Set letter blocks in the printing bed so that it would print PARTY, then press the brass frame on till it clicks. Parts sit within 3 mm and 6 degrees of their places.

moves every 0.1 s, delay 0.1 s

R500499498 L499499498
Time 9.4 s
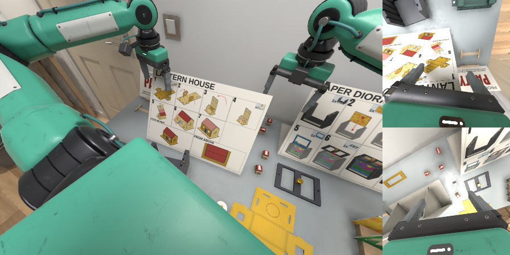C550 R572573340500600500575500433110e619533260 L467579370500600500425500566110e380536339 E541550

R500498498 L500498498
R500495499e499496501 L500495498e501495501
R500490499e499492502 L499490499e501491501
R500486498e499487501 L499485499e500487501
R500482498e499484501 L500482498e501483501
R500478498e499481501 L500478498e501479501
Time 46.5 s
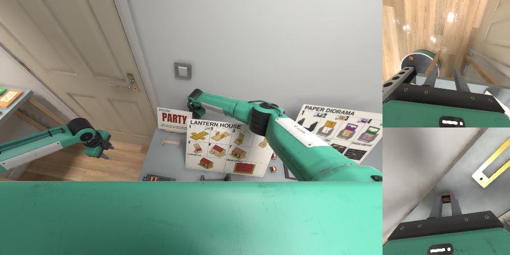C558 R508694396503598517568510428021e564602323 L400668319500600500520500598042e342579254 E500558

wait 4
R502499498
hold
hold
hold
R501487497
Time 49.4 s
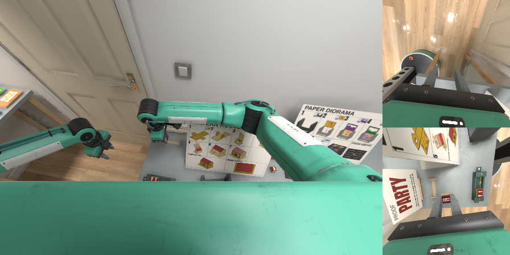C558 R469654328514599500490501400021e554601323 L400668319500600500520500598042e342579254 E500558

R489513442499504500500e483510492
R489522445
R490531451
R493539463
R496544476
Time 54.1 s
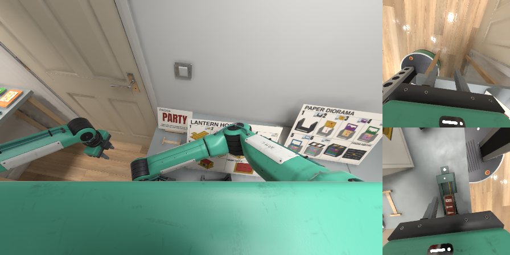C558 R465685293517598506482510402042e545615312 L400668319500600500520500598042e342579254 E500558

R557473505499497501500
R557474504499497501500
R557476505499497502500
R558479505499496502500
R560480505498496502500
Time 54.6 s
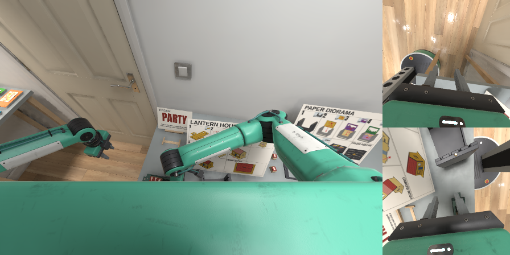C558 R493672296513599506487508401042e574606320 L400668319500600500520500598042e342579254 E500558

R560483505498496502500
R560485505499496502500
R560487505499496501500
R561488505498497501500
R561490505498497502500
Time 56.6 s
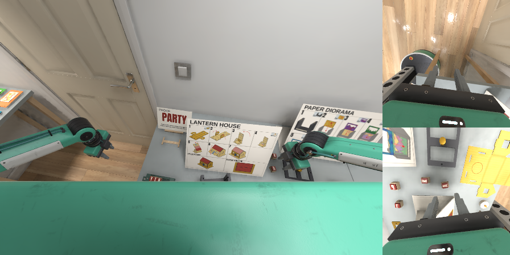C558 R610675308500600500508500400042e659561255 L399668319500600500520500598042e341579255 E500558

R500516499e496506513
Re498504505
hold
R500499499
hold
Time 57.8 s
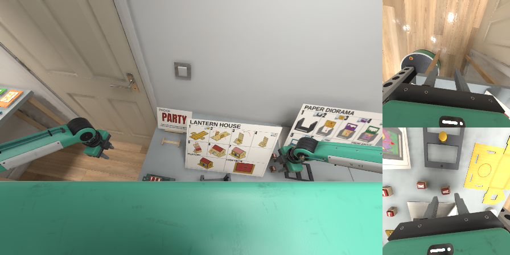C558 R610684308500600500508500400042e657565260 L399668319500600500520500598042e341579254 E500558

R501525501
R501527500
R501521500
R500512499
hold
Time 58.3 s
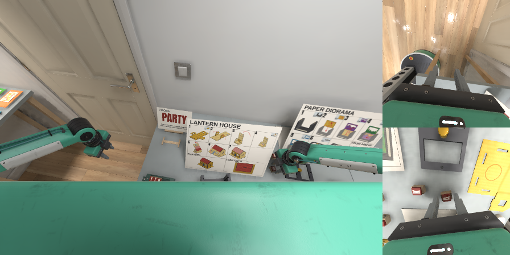C558 R611694309500600500508500400038e655570266 L399668319500600500520500598042e341579254 E500558

hold
R500499498500501500474
R500499499
hold
hold
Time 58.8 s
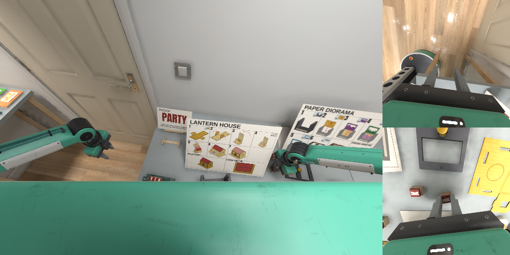C558 R611695309500600500507500400021e655570266 L399668319500600500520500598042e341579254 E500558

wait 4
R500499498
hold
hold
hold
R500488499
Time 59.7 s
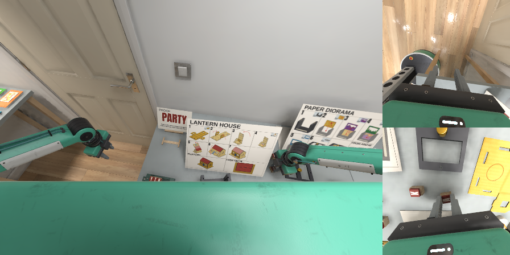C558 R611695309500600500507500400021e655570266 L399668319500600500520500598042e341579254 E500558

R500474499
R499460499
R496450499
R492444499
R487443499
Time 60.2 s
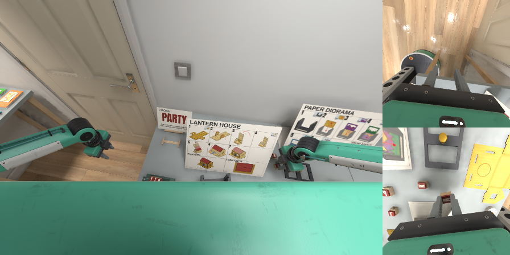C558 R610680308500600500507500400021e658563258 L399668319500600500520500598042e341579254 E500558

R477447498500500500500
R467455497
R455471496500501500500e495500524
R446488496500502500500e491507542
R442499497500503500500
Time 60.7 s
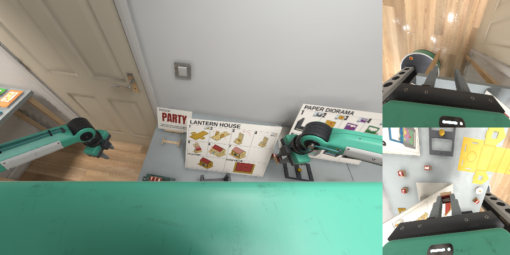C557 R595655308500600500506500400021e659558255 L399668320500600500520500598042e341579255 E500558

R440504496499503500500
R440505496500503500500
R441505495500503500500e467524560
R442505496500504501500
R441504497500504501500
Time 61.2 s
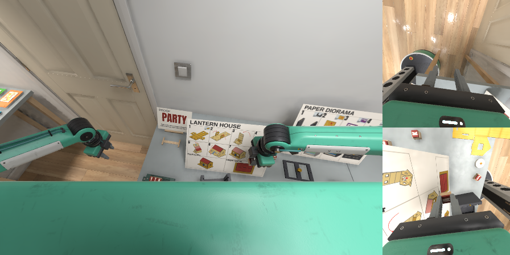C558 R564657306501600500501500400021e647569284 L399668319500600500520500598042e341579254 E500558

R441504497500504500500
R442504497500503500500e449526546
R442505496500503501500e446523541
R442506496500503501500
R442508495500503500500
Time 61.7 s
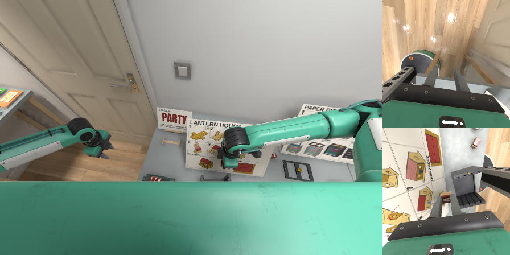C558 R532660305501600499494499400021e622583310 L399668319500600500520500598042e341579254 E500558

R442510494500504500500
R443512492500504501500
R445514491500503501500
R447518488500503501500
R448521486500503501500e444522502
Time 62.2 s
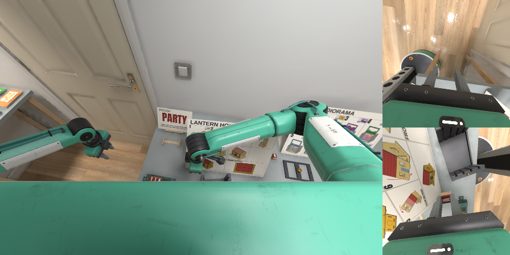C558 R501666302501600498488499401021e591598321 L400668319500600500520500598042e342579254 E500558

R450525484501503500500
R452527484501503500500
R455528484
R460528485
R470525488500500501500
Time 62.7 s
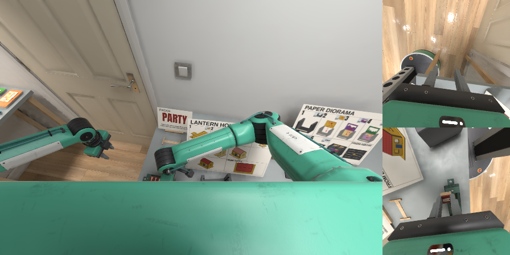C558 R475680294501600499482499402021e563610318 L400668319500600500520500598042e342579254 E500558

R482519493
R493511497
hold
hold
hold
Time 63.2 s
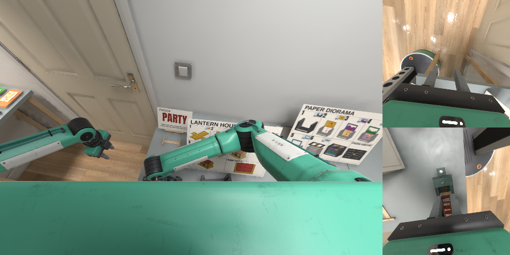C558 R465688291501600498482499402021e553615314 L400668319500600500520500598042e342579254 E500558

hold
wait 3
R502499499
hold
hold
hold
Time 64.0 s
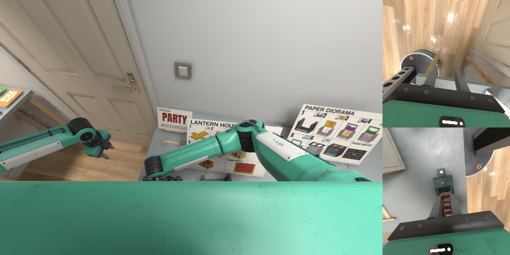C558 R465688291501600498482499402021e553615314 L400668319500600500520500598042e342579254 E500558

R500500500501500501500
R498501502502500501500
R498503502502499501500
R499504501
R500505500
R501505499
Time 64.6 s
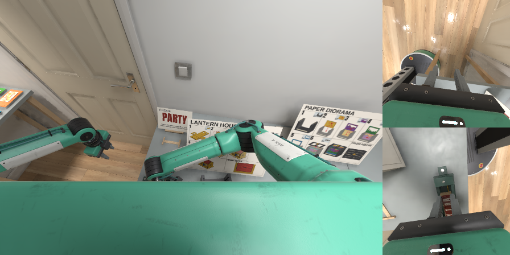C558 R465690292499600501483501401021e553615314 L400668319500600500520500598042e342579254 E500558

R501505499
R501505499
R501505499
R501505499
R501499499
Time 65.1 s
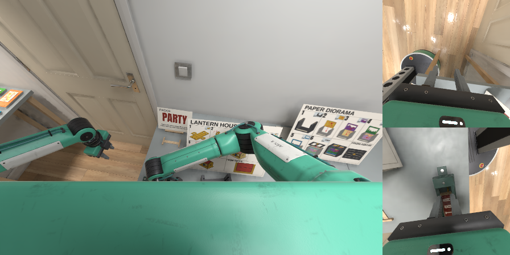C558 R464692292499600501483500401021e552616313 L400668319500600500520500598042e342579254 E500558

hold
hold
hold
hold
hold
R501499499500500500515
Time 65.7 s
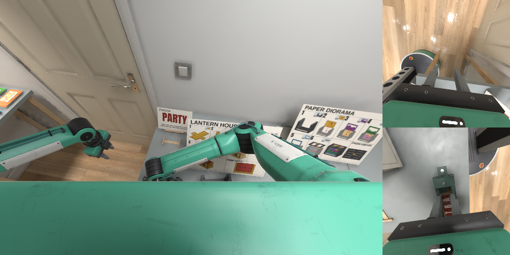C558 R464692292499600501483501401021e553616313 L400668319500600500520500598042e342579254 E500558

hold
hold
hold
R501497499500500500506
R501486499
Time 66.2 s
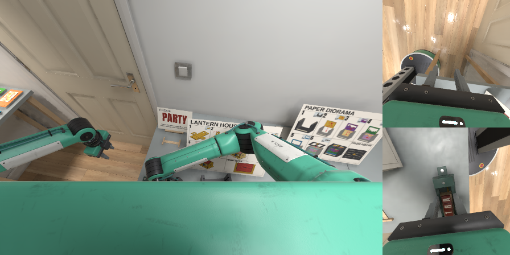C558 R464692292499600501483500401042e553616313 L400668319500600500520500598042e342579254 E500558

R502472500
R503457500
R505447501
R508441502
R513440504
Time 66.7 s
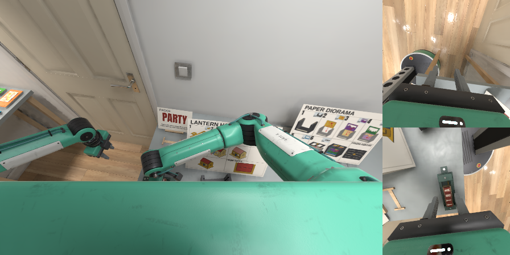C558 R466672292499600501483500401042e554610318 L400668319500600500520500598042e342579254 E500558

R521442506500501500500
R529446509500502500500
R538455512500505499500
R546465515500508499500
R553478518500512500500
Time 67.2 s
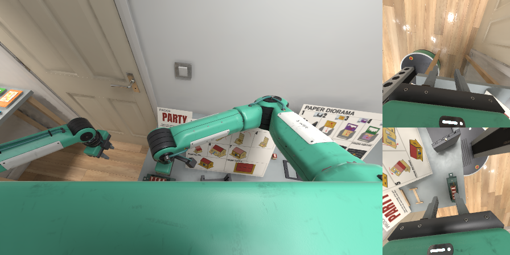C558 R480644297499600501478501402042e566597326 L400668319500600500520500598042e342579254 E500558

R558489520500516500500
R560495519499519499500
R560496518499520499500
R560495517500521499500
R560494516500521499500
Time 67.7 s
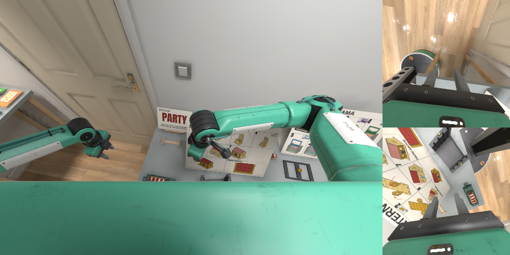C558 R510639308499600501449500414042e599591321 L400668319500600500520500598042e341579254 E500558

R560493515500521500500
R561493514500521500500
R561491514500521499500
R560490513500521499500
R560489512500521500500
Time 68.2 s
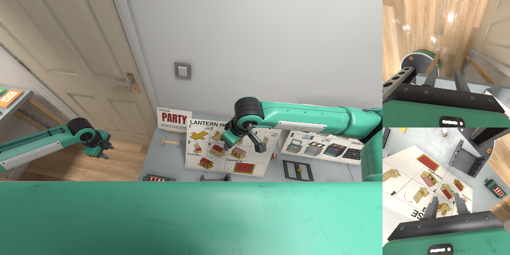C558 R542635316500600501420500441042e631583302 L399668319500600500520500598042e341579254 E500558

R560489511500521500500
R560490513500521499500
R559490515500521499500e527474458
R558491518500521500500
R557492522500521500500
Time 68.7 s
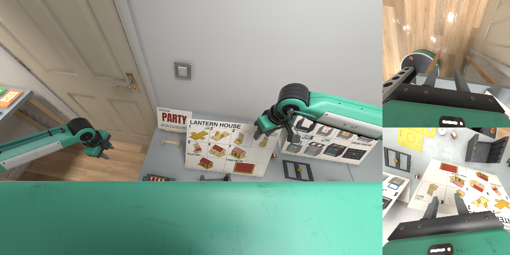C558 R574630324500600501403500476042e651570277 L399668319500600500520500598042e341579254 E500558

R555495526500520500500
R553497530500519499500
R548502536500517499500
R542510539500514500500
R533526537500509500500
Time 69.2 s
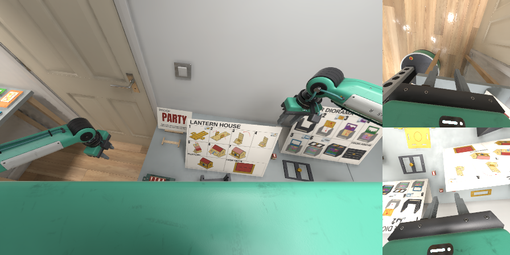C558 R602629340499600500401499511042e656564265 L399668319500600500520500598042e341579255 E500558

R526541530501506499500
R518552521e491516518
R511557514
R507560509
R504561505
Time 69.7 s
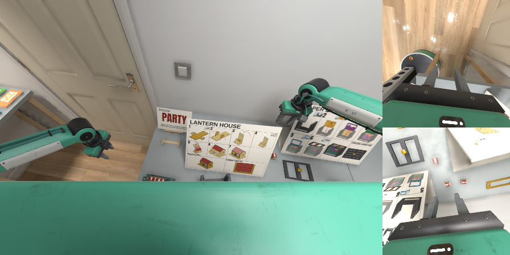C558 R613653353500600500402500519042e653571272 L399668319500600500520500598042e341579254 E500558

R501560503
R499556501
R499544500
R498531499
R498515498
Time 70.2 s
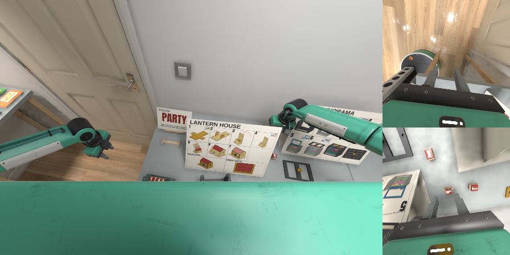C558 R615681355500600500402500519042e647583278 L399668319500600500520500598042e341579254 E500558

hold
R500499498500500500500
hold
R499503500500500500496
R497513504
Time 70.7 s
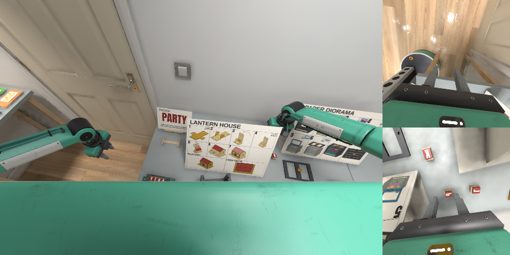C558 R615684355500600500402500519042e646585279 L399668319500600500520500598042e341579254 E500558

R496523506499499500500
R497525504e488511512
R499519501
R500509500
hold
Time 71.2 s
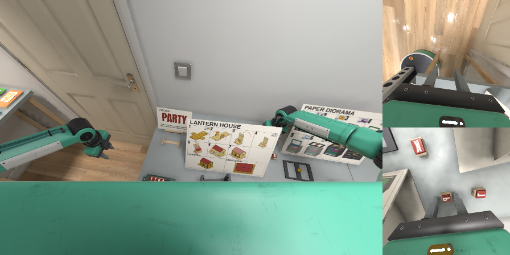C558 R613694357500600499402500518038e641590283 L399668319500600500520500598042e341579254 E500558

R500499499
R500499499501500500474
hold
hold
hold
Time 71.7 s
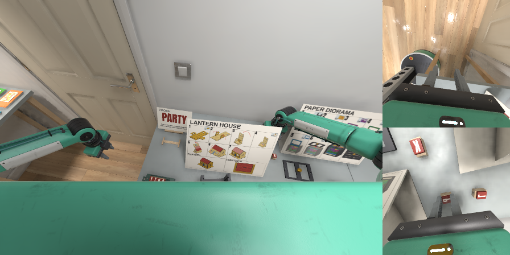C558 R613695357500600500402500518021e641590283 L399668319500600500520500598042e341579254 E500558

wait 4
R499499499
hold
hold
R500497499
R499487498
R499474497
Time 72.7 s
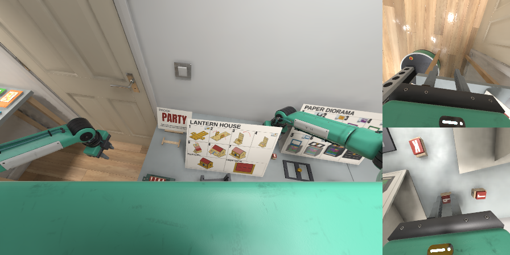C558 R613694357500600500402500518021e641590283 L399668319500600500520500598042e341579254 E500558

R498459494
R496449492
R496443491499499500500
R496440491499498500500
R496439491499496500500
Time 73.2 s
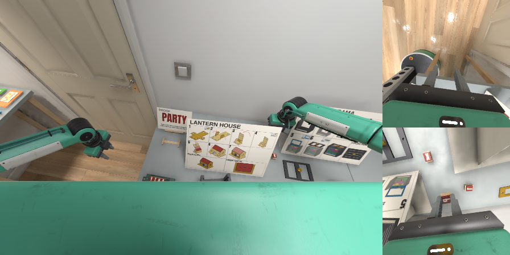C558 R612673354500600500401500517021e648580277 L399668319500600500520500598042e341579254 E500558

R495439490500494500500
R493440489500491500500
R490441488499489500500
R484443486499487500500
R477446484499485500500e503484499
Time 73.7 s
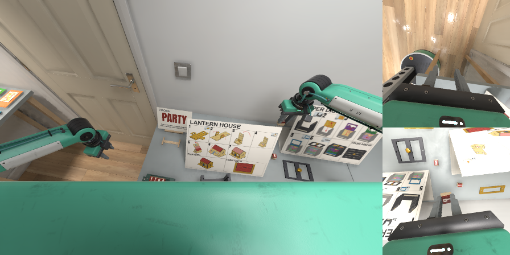C558 R608641349501600501400501504021e654568270 L399668319500600500520500598042e341579254 E500558

R468454481499484500500
R458464478499484500500
R450480476499484500500
R446494476500485501500
R444505477500485501500
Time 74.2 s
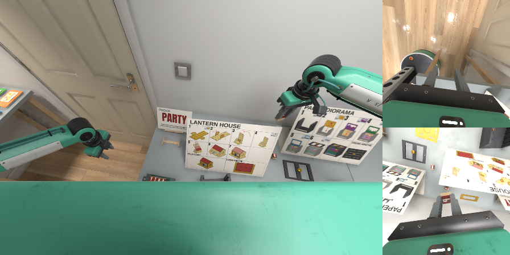C558 R589620339501600500403501476021e654564273 L399668319500600500520500598042e341579254 E500558

R445512478500484501500e481513533
R445515478500484500500
R445515477500485500500
R445515477500485501500
R446515477500484501500
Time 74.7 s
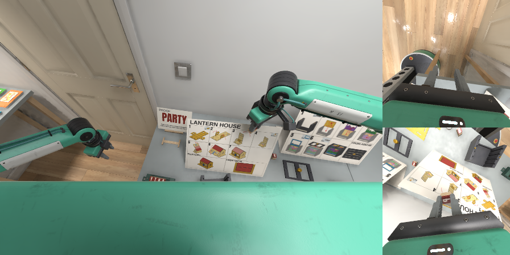C558 R560626328501600501414501449021e644572289 L399668319500600500520500598042e341579254 E500558

R447516477500484500500
R447516477500485500500e457520538
R447516477500485501500
R447516477500484501500
R447516476500484501500
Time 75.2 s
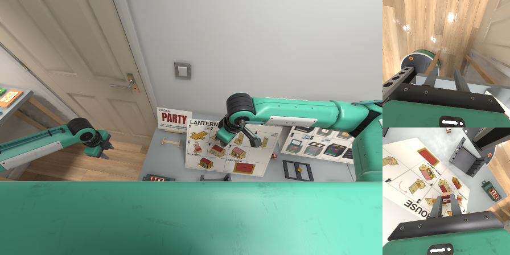C558 R531635316501600501432501427021e623584309 L399668319500600500520500598042e341579254 E500558

R447516476500485501500
R448518476500485500500
R449519477500484500500
R450522477500485501500
R451525478500486501500
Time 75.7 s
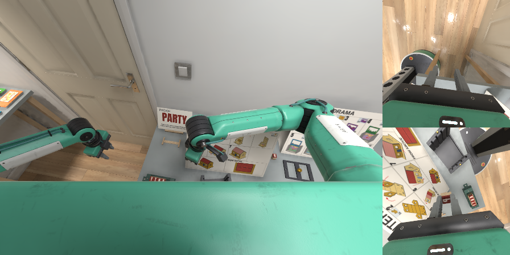C558 R502645304501600501456501410021e593596321 L400668319500600500520500598042e342579254 E500558

R454529479501487501500
R456533480500488501500
R461540482500490501500
R468545484500493501500
R478549489500496501500
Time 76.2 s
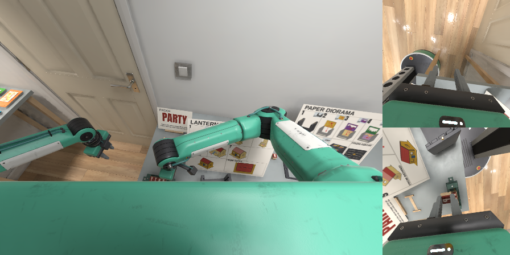C558 R478662294501600501478501402021e566606321 L400668319500600500520500598042e342579254 E500558

R486549493501498501500
R494542496501499501500
R500530498
R502516499
R502505500500500501500
